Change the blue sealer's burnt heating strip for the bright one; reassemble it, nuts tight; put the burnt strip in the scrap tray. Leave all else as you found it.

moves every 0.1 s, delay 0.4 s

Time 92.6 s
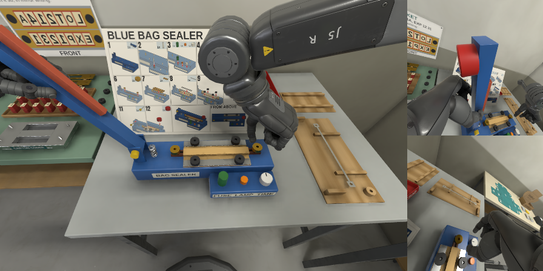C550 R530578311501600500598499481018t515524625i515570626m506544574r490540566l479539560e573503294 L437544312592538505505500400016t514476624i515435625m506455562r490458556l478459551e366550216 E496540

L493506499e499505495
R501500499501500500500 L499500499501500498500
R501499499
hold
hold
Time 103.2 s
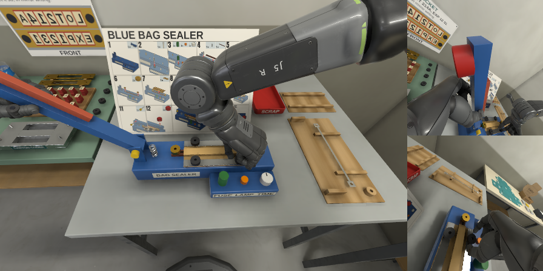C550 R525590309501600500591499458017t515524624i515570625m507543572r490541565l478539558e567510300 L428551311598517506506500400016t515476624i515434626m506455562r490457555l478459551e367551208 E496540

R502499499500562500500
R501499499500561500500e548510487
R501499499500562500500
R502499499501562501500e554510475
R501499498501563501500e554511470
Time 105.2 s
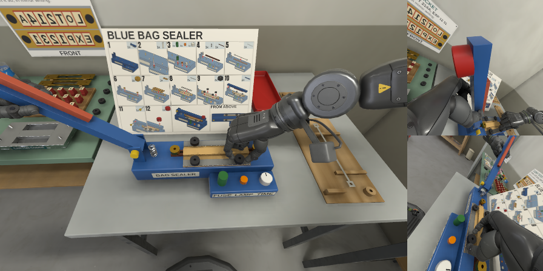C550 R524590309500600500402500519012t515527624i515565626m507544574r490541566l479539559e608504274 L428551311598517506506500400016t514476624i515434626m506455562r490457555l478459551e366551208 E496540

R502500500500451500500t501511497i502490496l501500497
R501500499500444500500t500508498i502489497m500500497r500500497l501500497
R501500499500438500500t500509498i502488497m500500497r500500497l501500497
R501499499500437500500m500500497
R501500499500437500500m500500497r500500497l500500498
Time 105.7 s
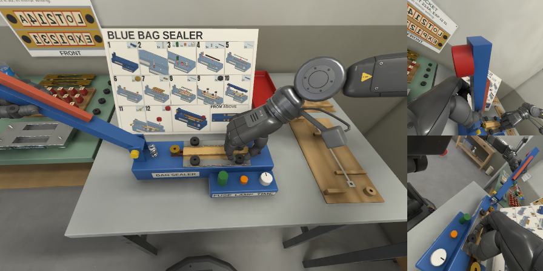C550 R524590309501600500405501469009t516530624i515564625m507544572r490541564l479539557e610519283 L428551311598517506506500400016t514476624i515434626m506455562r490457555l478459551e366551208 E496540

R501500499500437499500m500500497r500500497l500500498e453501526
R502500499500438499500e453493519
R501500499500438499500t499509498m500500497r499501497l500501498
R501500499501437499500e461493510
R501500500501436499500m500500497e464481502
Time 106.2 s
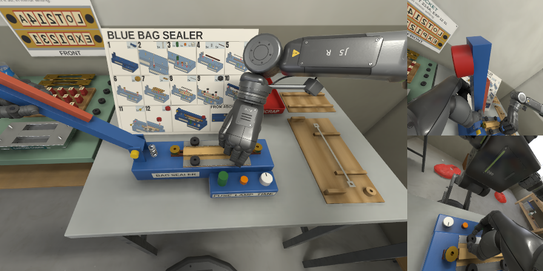C550 R524590309500600500486500401009t516530624i516563625m507544568r491540560l479539554e591525300 L428551311598517506506500400016t514476624i515434626m506455562r490457555l478459551e366551208 E496540

R501500500501438499500e467469494 Lt504485497i502515496
R501500499501437499500m500501498r500501499l500501499e474468490
R501500499501437500500
R501500499501436500500
R501500499501437500500
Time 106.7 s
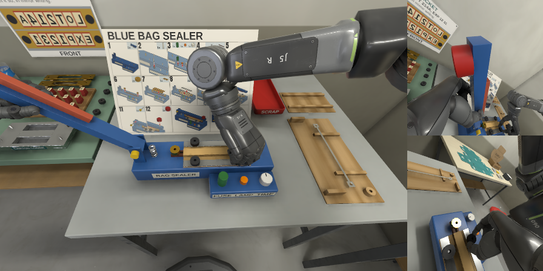C550 R524590309500600499576500435009t516530624i515563625m507544564r490541557l479540552e575521304 L428551311598517506506500400016t514476624i515434626m506455562r490457555l478459551e366551208 E496540

R501500499501437500500
R501500499501437500500
R501500499501437500500
R501500498501437500500e552504482
R501500498500436501500
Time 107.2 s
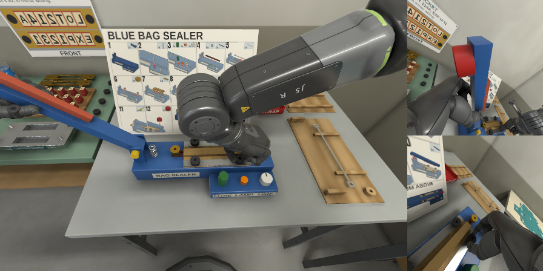C550 R525590309500600499587500550009t516530624i515563625m507545563r490542556l478541551e574512300 L428551311598517506506500400016t515476624i515434626m506455562r490457555l478459551e366551208 E496540

R501500498500439501500
R501500497501442501500e561523467
R501500497501446501500
R501500498501452501500
R501500498500457501500
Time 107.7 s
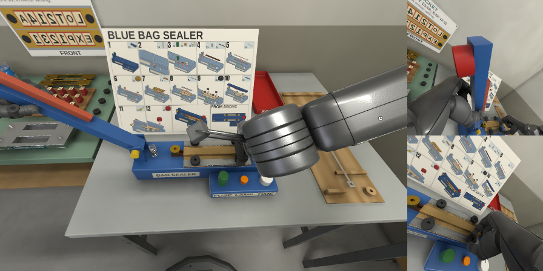C550 R525590309501600499495501600009t515530624i515563625m507545562r490542556l478541551e602518290 L428551311598517506506500400016t515476624i515434626m506455562r490457555l478459551e366551208 E496540

R501499498501465501500
R501499498501480501500
R501500498500493501500
hold
Re500498499
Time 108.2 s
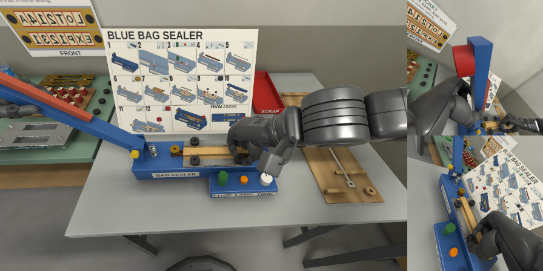C550 R524590309501600500427501569009t515530624i515563625m507545562r490542556l478541551e618526280 L428551311598517506506500400016t515476624i515434626m506455562r490457555l478459551e366551208 E496540

hold
hold
R501499499t500505498i501493498r500501500
R501499499500502500500t500501500i500499500r500501500
R501499498500516500500t500499500i500501500r500499500
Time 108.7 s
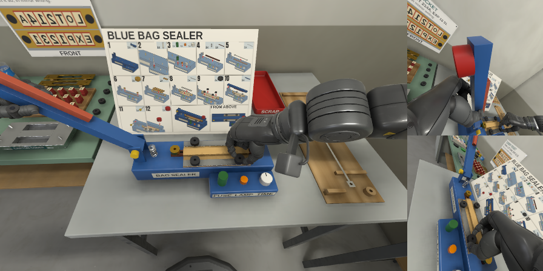C550 R524590309501600500420500560009t515530624i515563625m507545562r490542556l478541551e620527278 L428551311598517506506500400016t515476624i515434626m506455562r490457555l478459551e366551208 E496540

R501499498500532500500t500498500i500501500r500499500
R501499499500541500500t500498500i500501500
R501499500500546500500t500497500i500501500
R501499500500551500500t500496500i500504499m500499503r500499502l500499501
R501499500500557500500i500504499m500498507r500499504l500499503e441476533
R500499500501560500500i500503499m499499508l501498506
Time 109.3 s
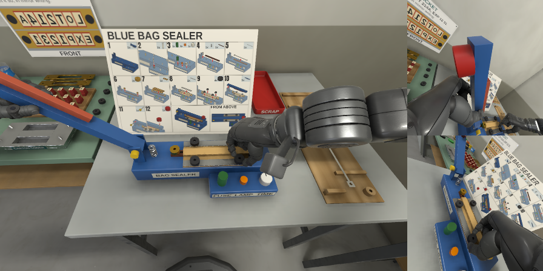C550 R524590309501600500436501576012t515529624i515566626m507545562r490542556l478541551e617525280 L428551311598517506506500400016t515476624i515434626m506455562r490457555l478459551e366551208 E496540

R500499499501562500500i500501500m499499507r500500506e436483525
R501500499500563500500m500500505e443489518
R502500499499564500500m500500502r500500504l500500502e448485508
R501499499499563500500i500499500m500501502l500500502e456484502
R501498499500563500500r500500502
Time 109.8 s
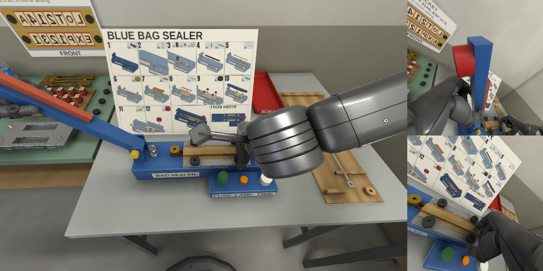C550 R525590309500600500524500597017t515524624i515570625m507543569r490540560l478540554e593515294 L428551311598517506506500400016t515476624i515434626m506455562r490457555l478459551e366551208 E496540

R501499499500563500500e481503505
R501500499500562500500l500500501
R501499500500562500500
R501499499500562501500
R502500499500562501500
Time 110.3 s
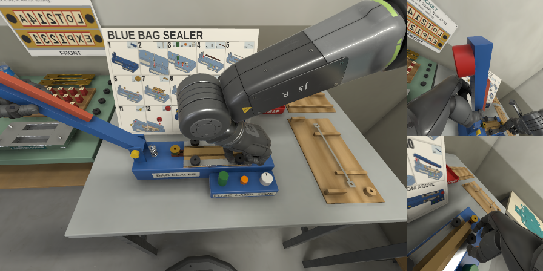C550 R525590309500600500599500510018t515524624i515570625m506544574r490540565l479539559e568510299 L428551311598517506506500400016t515476624i515434626m506455562r490457555l478459551e367551208 E496540

R502499498500562501500
R501499499500562500500
R501499499500562500500
R501499499500562501500
R502499499501562501500e552507479
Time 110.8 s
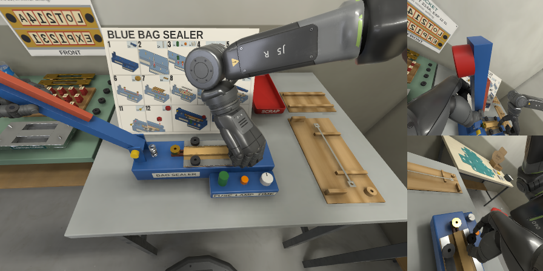C550 R525590309500600500552500415018t515524624i515570625m506544574r490540566l478539559e576514300 L428551311598517506506500400016t515476624i515434626m506455562r490457555l478459551e367551208 E496540

R501499499501563501500e555512475
R501499498500562501500
R501498498500562501500
R500498498501553501500
R500498498501542501500
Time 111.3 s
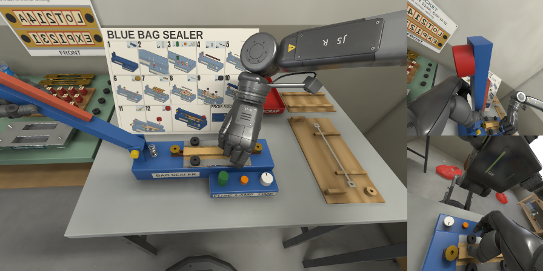C550 R525590309501600500446501416018t515524624i515570625m506544574r490540566l478539559e599517292 L428551311598517506506500400016t515476624i515434626m506455562r490457555l478459551e366551208 E496540

R500499499500535501500
R500499499500531500500e494474482
R500499499500519500500
R501498499500508501500
R502499499
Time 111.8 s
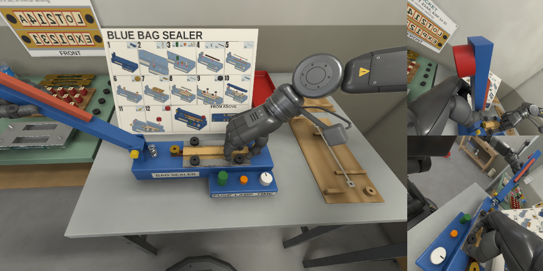C550 R524590309500600500400500495018t515524624i515570625m506544574r490540566l478539559e609508277 L428551311598517506506500400016t515476624i515434626m506455562r490457555l478459551e366551208 E496540

hold
Rt500502500i499498500
Rt500504500i500493500
R501500500500500499500i500490500 Lt502485496
Rt500503500i500495500e501502502
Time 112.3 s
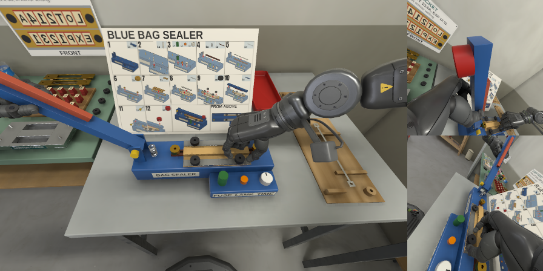C550 R525590309500600500402500519018t515524624i515570625m506544574r490540566l478539559e608504274 L428551311598517506506500400016t515476624i515434626m506455562r490457555l478459551e366551208 E496540

R501500499500497500500t500503500i499500500e507511504
R501500499501481500500t500501500i500497499e516532513
R502500500501465500500t501505499i501492498m500500499r500500499l500501499
R502500501500454500500t501507498i502490498m500500497r500500497l501500497
R501500500499446500500t501508498i502489497l501501497
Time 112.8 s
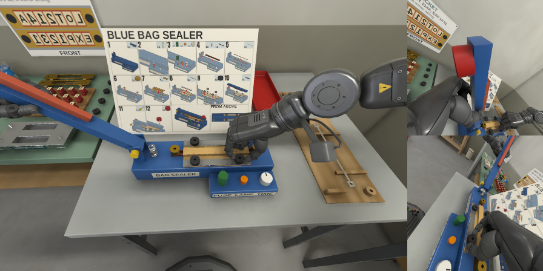C550 R525590309501600500402501518012t515527624i515564626m506544574r490540566l478539559e609505275 L428551311598517506506500400016t515476624i515434626m506455562r490457555l478459551e366551208 E496540

R501500499499440499500t500507498i502488496m500500497r500500497
R501500499500437500500i502487496m500500497r500500497l501501498e460510536
R501500499500436500500m500500497l500500498
R502500499500438500500t499508498i501489497m500500497r500500497l500500498
R502500499500438499500m500500497r500500497l500500498e453500523
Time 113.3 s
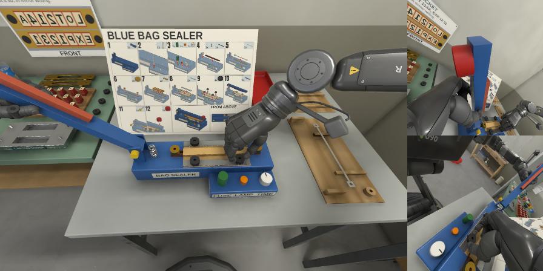C550 R524590309501600500410501457009t516530624i515564626m506544572r490540564l479539557e609521286 L428551311598517506506500400016t515476624i515434626m506455562r490457555l478459551e366551208 E496540

R501500499500438499500e453494517
R501500499500437499500i502488497m500500497r500501497l500501498
R501500499501437499500e463488506
R500500499501437499500m500500497l500501498e465475498
R500500499501437499500e469466491
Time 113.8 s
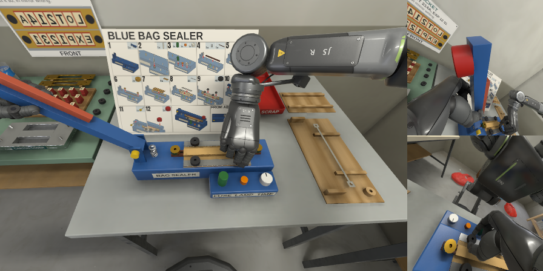C550 R525590309500600500510500400009t515530624i515563625m506544567r490540559l479540554e583524302 L428551311598517506506500400016t515476624i515434626m506455562r490457555l478459551e366551208 E496540

R501500499500437499500m500501498r499501499l500501499
R501500499500438500500
R501500499500438500500
R500500499500438500500
R500500499500437501500e525495490
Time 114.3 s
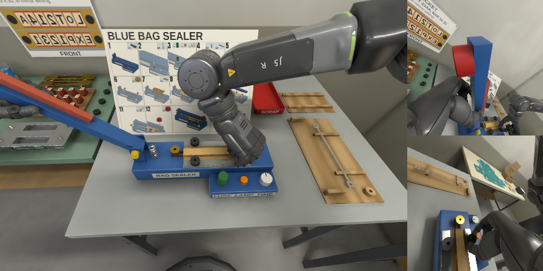C550 R525590309500600500590500456009t515530624i515563626m507544563r491541557l478541551e570516302 L428551311598517506506500400016t514476624i515434626m506455562r490457555l478459551e366551208 E496540

R500500498500437501500
R500500498501438501500
R500500498500438501500e557511480
R501500497500439500500
R501500497500440500500
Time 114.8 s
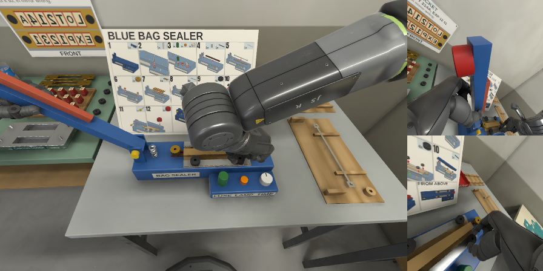C550 R525590309500600499571500570009t515529624i515563626m507545562r490542556l478542551e581512298 L428551311598517506506500400016t514476624i515434626m506455562r490457555l478459551e366551208 E496540

R501500497500444501500e557525466
R501500497500450501500
R501500498500457501500
R501500498500461501500
R501500498500474502500 Lt504485496
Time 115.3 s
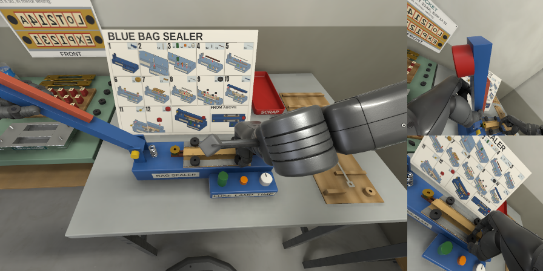C550 R524591310501600500482501598009t515530624i515563626m507545562r490542556l478542551e605519289 L428551312598517506506500400016t514476624i515434626m506455562r490457555l478459551e366551208 E496540

hold
hold
hold
R501499498t501504499i501493498r500501500
R501499498500503500500t500501500i500499500r500500499
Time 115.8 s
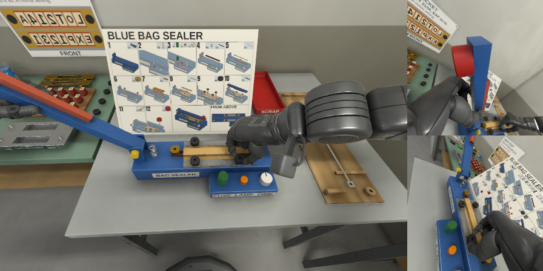C550 R524590309501600501421500561009t515530624i515563626m507545562r490542556l478542551e620527278 L428551311598517506506500400016t515476624i515434626m506455562r490457555l478459551e366551208 E496540

R501499498500516500500t500499500i500501500r500499500
R501499498499531500500t500498500i500501500r500499500
R501499499500540500500t500497500i500501500
R501499500500546500500t500497500i500501499r500501500
R501499500500550500500t500496500i500505499m500499504r500500503l500499501e454476530
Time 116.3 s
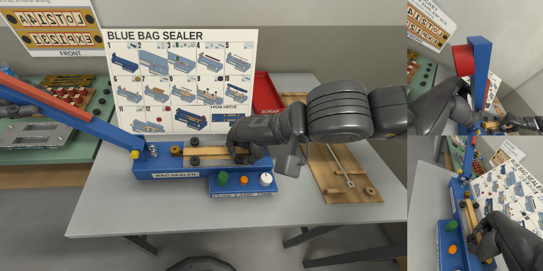C550 R524590309500600500426500567011t514529624i515565626m507545562r490542556l478542551e619527278 L428551311598517506506500400016t515476624i515434626m506455562r490457555l478459551e366551208 E496540

R500499500500555500500t501498500m500499506r500499503l501498505
R500499500500559500500i500503500r500499507l500499504e434476530
R500499499500562500500t501499500m500500506l501498504
R501499499500563500500i500499500m500500506r500499504l501498503e441487518
R502500499500564499500t500499501r500500502l501499503e447486510
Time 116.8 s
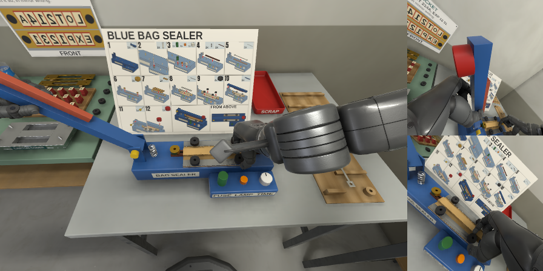C550 R525590309500600500489500599017t514525624i515569625m507544564r490541557l478541551e607520288 L428551311598517506506500400016t515476624i515434626m506455562r490457555l478459551e366551208 E496540

R502499499499563499500r500500502e455483502
R501499499500563500500m500500501r500500502
R500499499500562501500l500500502e481503505
R501500499500562501500
R501499500500562500500e500507504
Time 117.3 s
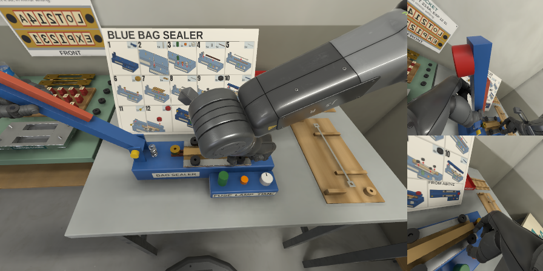C550 R525590309501600500584499554019t515524624i515570625m507544573r490540564l479539558e577511298 L428551311598517506506500400016t515476624i515434626m506455562r490457555l478459551e366550208 E496540

R502499499500562500500
R501499499500562501500
R501499499500562501500
R502499499500561500500
R502499499500562500500
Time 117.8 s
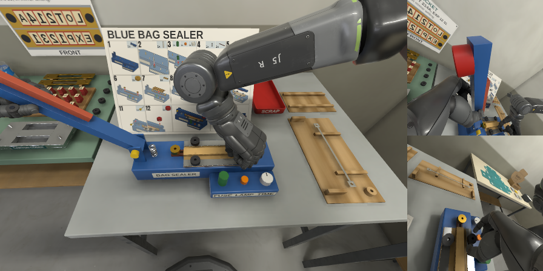C550 R525590309501600500579500438018t515524625i515570625m507544574r490540566l479539560e569512300 L428551311598517506506500400016t515476624i515434626m506455562r490457555l478459551e367550208 E496540

R501499499500562501500e545504485
R501499499501562501500e553510481
R501499498501562501500e554509475
R501499498500562501500e550504469
R501499498500562501500
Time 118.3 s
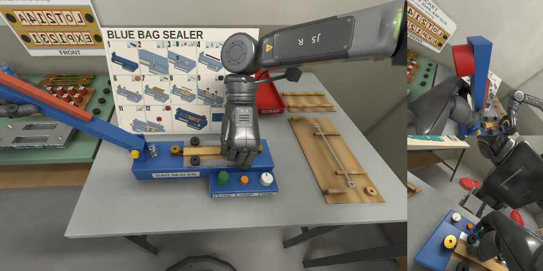C550 R525590309501600500479500402018t515524625i515570625m507544574r490540566l479539560e587515297 L428551311598517506506500400016t515476624i515434626m506455562r490457555l478459551e366551208 E496540

R500498499500555501500
R500497498501544501500
R500499498501536500500
R500499499500532500500e494472481
R500498499500521501500
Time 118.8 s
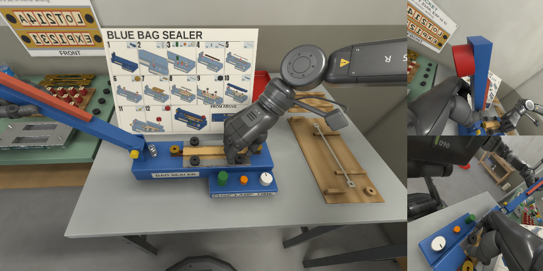C550 R524590309501600500404500474018t515524625i515570625m507544574r490540566l479539560e609514282 L428551311598517506506500400016t515476624i515434626m506455562r490457555l478459551e366551208 E496540

hold
hold
hold
hold
R501500499t500503500i500498500e502502501
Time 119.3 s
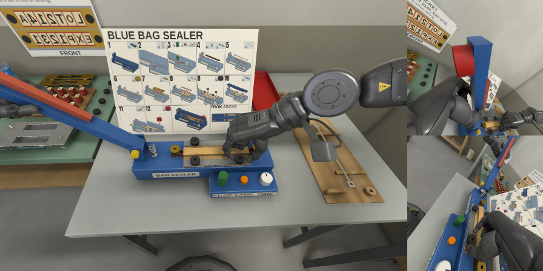C550 R524590309500600500402500519018t515524625i515570625m507544574r490540566l479539560e608503274 L428551311598517506506500400016t515476624i515434626m506455562r490457555l478459551e366551208 E496540

Rt500506500i500493500e502503501
R501500499i500493500e502504501
R501500500500497500500t500506500i500495500e506510504
R501500500500482499500t500501499i500497500e516531513
R502500500500465499500t500506498i500496499l500500499
R502500501500454500500t500510497i501492498m500500497r500500497l500500498
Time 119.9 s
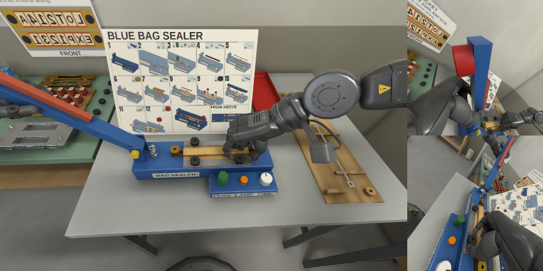C550 R524590309500600500402500519013t515527625i515566625m507544574r490540566l479539560e608504274 L428551311598517506506500400016t515476624i515434626m506455562r490457555l478459551e366551208 E496540

R501499500500446500500t500512497i502489496l501500497
R501500499500440500500t500510497m500500497r500500497e470517536
R501500499499437500500i502487496m500500497r500500497l501501497
R501499499499437500500i502488497m500500497r500500497
R501499499500437500500m500500497r500500497l500500498
